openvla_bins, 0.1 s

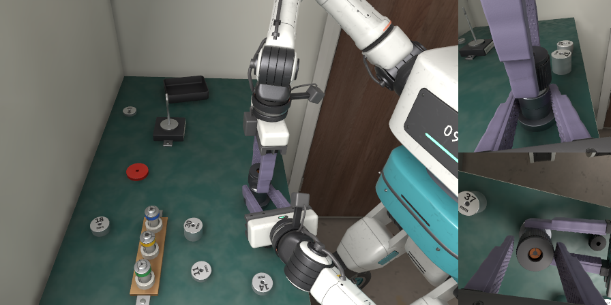R 67 48 762, -4 73 68, 11 68 -73, 59. L 64 85 798, -24 -37 90, 97 -13 20, 42. Base. Camera 1428, 4 -74 -67

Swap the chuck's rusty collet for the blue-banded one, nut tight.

128 128 128 128 132 131 38 128 128 128 128 128 128 63 128 128 128
